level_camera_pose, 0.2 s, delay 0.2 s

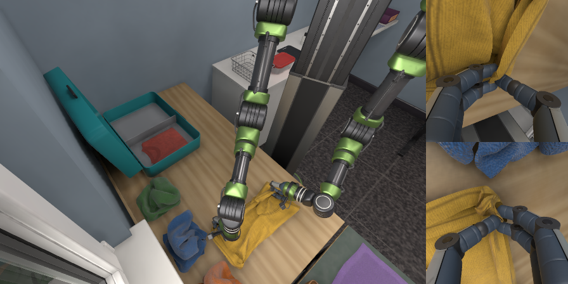R 54 916 309, -27 90 34, -42 -43 80, 0, tips 0 -4 140, 12 9 145, -12 5 144. L 305 907 474, -35 82 45, -69 -56 47, 0, tips 0 6 140, 12 -6 144, -12 -6 144. Base. Camera 942, 3 77 64, 100 -3 0
R514729327473590534458457580000t500500500i500500500m500500500 L576727369465582545431444547000t500500500i500500500m500500500 B500500500

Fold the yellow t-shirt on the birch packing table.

R513730328472590534458457580000t500521487i500480489m500481490 L576727369464582545432444547000t500479488i500519491m500519490
